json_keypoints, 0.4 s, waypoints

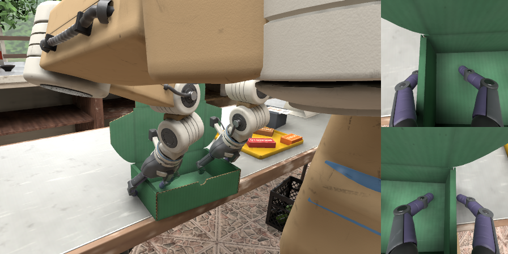R 471 -87 829, 58 -12 -80, -13 -99 6, 47, tips 0 -31 145, 0 33 146. L 491 104 819, 56 -3 -83, -10 -99 -3, 58, tips 0 37 146, 0 -37 147. Base. Camera -18 401 1183, 73 -60 -32, -63 -78 4
{"right": {"points": [401.8, -72.0, 925.4, 475.9, -53.5, 826.9, 467.1, -119.9, 830.7], "thumb": [0.0, -30.8, 145.4], "index": [0.0, 32.9, 145.8]}, "left": {"points": [423.6, 108.2, 918.3, 487.2, 65.3, 818.1, 495.4, 142.9, 820.5], "thumb": [0.0, 37.2, 145.9], "index": [0.0, -37.4, 147.1]}, "base": [0.0, 0.0, 0.000]}

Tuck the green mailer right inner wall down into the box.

{"right": {"points": [403.2, -65.6, 930.2, 474.6, -41.1, 829.2, 464.7, -117.7, 833.3], "thumb": [0.0, -36.9, 146.2], "index": [0.0, 37.0, 146.5]}, "left": {"points": [423.4, 107.6, 912.1, 486.2, 65.5, 810.5, 494.7, 146.0, 814.7], "thumb": [0.0, 40.7, 146.8], "index": [0.0, -37.1, 147.2]}, "base": [-0.1, 0.0, 0.000]}
